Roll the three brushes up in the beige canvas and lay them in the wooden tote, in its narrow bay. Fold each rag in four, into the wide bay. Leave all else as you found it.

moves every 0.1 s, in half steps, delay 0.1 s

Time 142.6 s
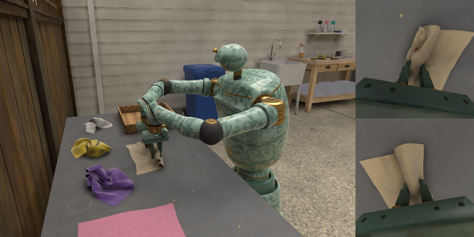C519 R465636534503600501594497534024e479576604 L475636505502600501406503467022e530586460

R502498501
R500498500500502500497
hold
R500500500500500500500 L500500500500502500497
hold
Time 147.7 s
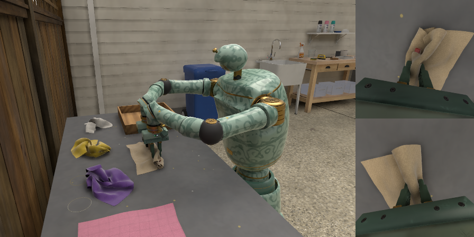C519 R465635535503600501594497533021e479575604 L475636505503600501406503466019e530585460

R511466504 L512466502499502504500
R515462506498502506500 L516462504500502504500
R517462506498502506500 L519460505500500504500
R519464505498502506500 L521462506498500506500
R521464508498500506500 L522466508498500506500
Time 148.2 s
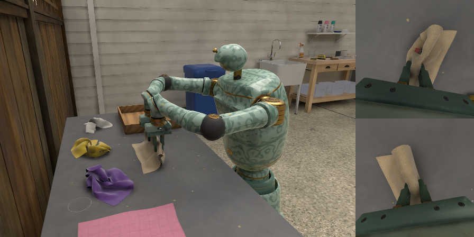C519 R468627535499600500594501533021e479570607 L478627506499600500406499467019e531579457

R522466508497500507500 L524466509498500506500
R524464509497500507500 L527466508498502506500
R527464508497502507500 L527466508498502506500
R525466507497502507500 L527468508500500506500
R524466509497500507500 L527468508500500506500
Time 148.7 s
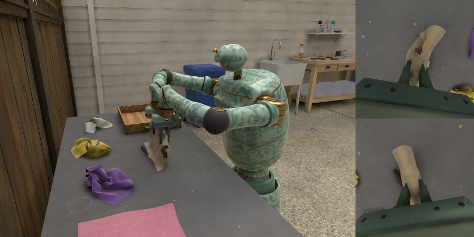C519 R475617538491600497594509532021e481561612 L485618509492600497406491467019e534571454

R524464509497500507500 L524466509497502507500
R524464509497500507500 L524466509497502507500
R523468507497502507500 L525470507498500506500
R519472505496502505500 L521476506499500504500
R513480505497500503500 L515482506
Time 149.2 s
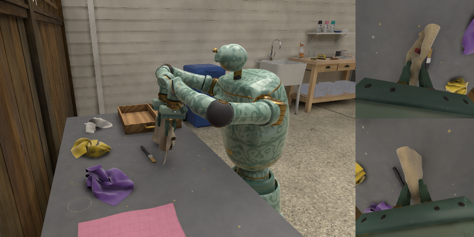C519 R480610540485599495593515532020e482556615 L490610511485599495407484467019e536565453

R507486503499500502496 L509488504499502502500
R504492501
hold
hold
hold
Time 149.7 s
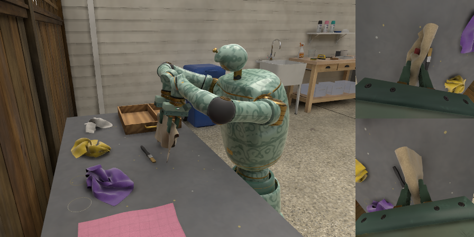C519 R482607540484599495593517532020e483553615 L492608511483598495407483467019e537563452

hold
hold
R502498501499500502496 L502498501500500500496
hold
R500498500500500500496
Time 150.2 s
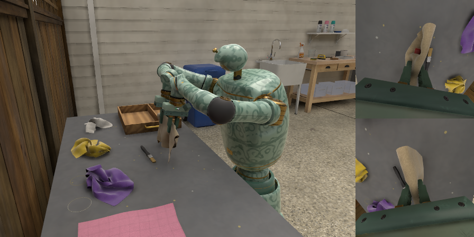C519 R482607541483598494593518533015e483553616 L492608511484599495407483467016e537563452

hold
R500500500
hold
hold
hold
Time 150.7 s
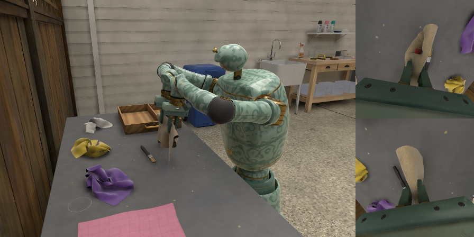C519 R482607540483598494593517533014e483553616 L492608511484599495407483467016e537563452

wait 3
R502498501
R505498504 L507500505501502498500
R510500508499502497500 L512500509
R516500515500502496500 L520500516501502496500
R524500522502500494500 L526500523502500494500
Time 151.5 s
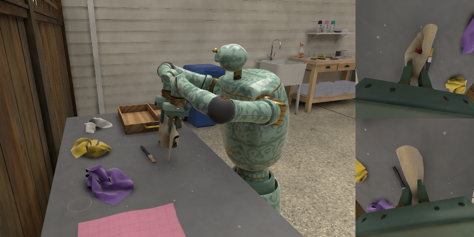C519 R483607541484599494593517532014e483553616 L493608512485599495407484467016e536563452

R532500527503500493500 L532500527501500492500
R535500531504502491500 L537500531502502490500e491498514
R537500533504502491500 L539500534504502491500e491500514
R537500533504500491500 L539502532504502491500
R537500531502500490500 L539500532504502491500
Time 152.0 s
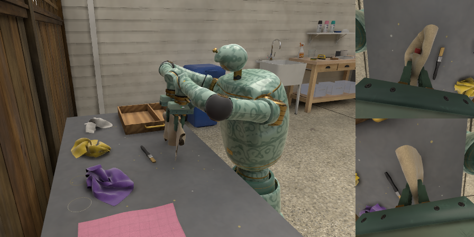C519 R491608549491600497594510533014e484552623 L501608520492600497406491466016e534560456

R537502531502500490500 L539502532504502491500
R532506529504500491500 L534506530504502489500
R527510525504502489500 L527512525504502489500
R515518516505502487500 L517520517505502487500
R505528508506500485500 L507528509505502487500
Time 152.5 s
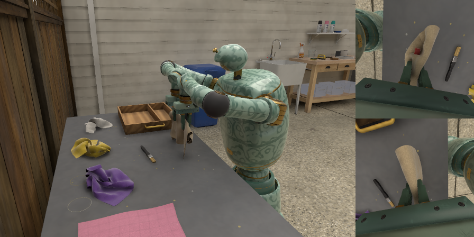C519 R499609556499600499594501533014e485552627 L509610527500600500406500467016e533560459

R491534501505500487500 L494532500505500487500
R482536496504502489500 L484534496504502489500
R475534493504502491500 L477534493504502489500
R471532491503500493500 L474532490503502493500
R469532491501500492500 L470530489503502493500
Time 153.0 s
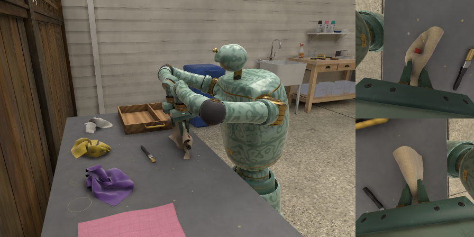C519 R496617556511599504594489533014e482559626 L507618527512599504406513467016e530568460

R469532491503502493500 L469530491503502493500
R469530491502502494500 L469530491503502493500
R469530491502500494500 L470530489502502494500
R471530491502500494500 L472528489504500495500
R471530491503502493500 L471528491505500493500
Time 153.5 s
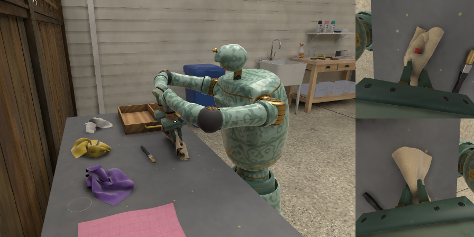C519 R488626553518598506593481533014e480566622 L499627524519598506408520468016e529575461

R473526492502502494500 L473526492502502494500
R478522492501500496500 L478522492502502494500
R483516494501500498500 L483516494
R491510496501502498500 L491510496
R496504499 L496502499500502500500
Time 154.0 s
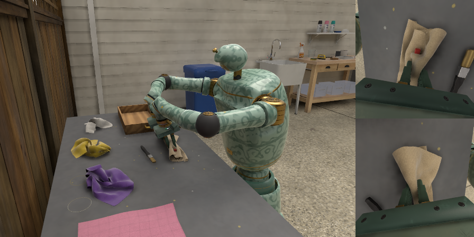C519 R482633551524597508591475532014e479572618 L492634522525596509409526468016e527581464

L500498500
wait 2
R500498500500500500500
hold
R500502500499500502500 L500500500501502503500
R498508499498500506500 L498504499500502506500
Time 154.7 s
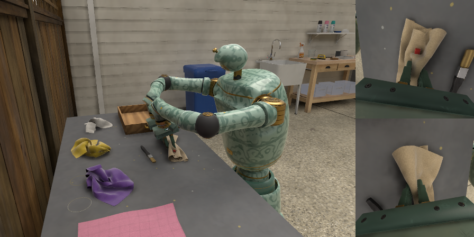C519 R481633551524597508591475532014e479572618 L492634522525596508409526468016e527581464

R498510499500500506500 L498508499499502508500
R498508499500500506500 L496508499499502508500
R498506499 L498504499500502506500
hold
R500502500499500502500
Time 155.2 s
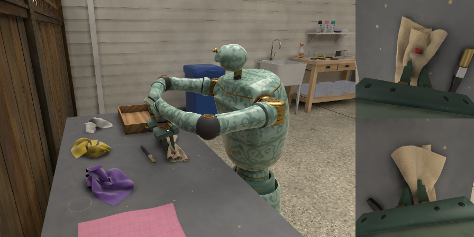C519 R481635551520598507592479533014e479573618 L491636522520598507408521468016e527582463

hold
hold
hold
R500500500
hold
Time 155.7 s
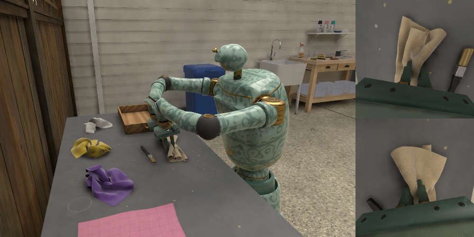C519 R481635551520598507592479533014e479573618 L491636522519598506407520468016e528582463

L502500501502500501496
hold
L502498501500502500500
hold
hold
